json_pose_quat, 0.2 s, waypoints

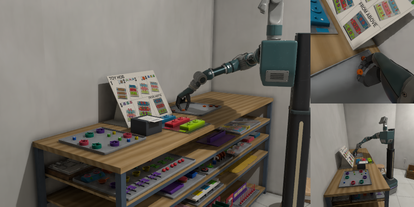R 560 -289 22, -1 0 -100, 98 22 -1, 17, tips 15 31 124, 23 63 125, 7 62 125, -10 40 64, -21 39 58. Base. Camera 139 1825 484, 27 -94 -20, -96 -28 0
{"arm": {"position": [0.560, -0.289, 0.022], "rotation": [0.003, -0.625, -0.781, 0.005], "gripper": 0.017, "thumb": [0.015, 0.031, 0.124], "index": [0.023, 0.063, 0.125], "middle": [0.007, 0.062, 0.125], "ring": [-0.010, 0.040, 0.064], "little": [-0.021, 0.039, 0.058]}, "base": [0.000, 0.000, 0.000]}

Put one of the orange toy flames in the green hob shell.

{"arm": {"position": [0.560, -0.282, 0.052], "rotation": [0.003, -0.623, -0.782, 0.005], "gripper": 0.002, "thumb": [0.015, 0.035, 0.123], "index": [0.023, 0.061, 0.124], "middle": [0.007, 0.060, 0.125], "ring": [-0.010, 0.040, 0.062], "little": [-0.021, 0.039, 0.056]}}
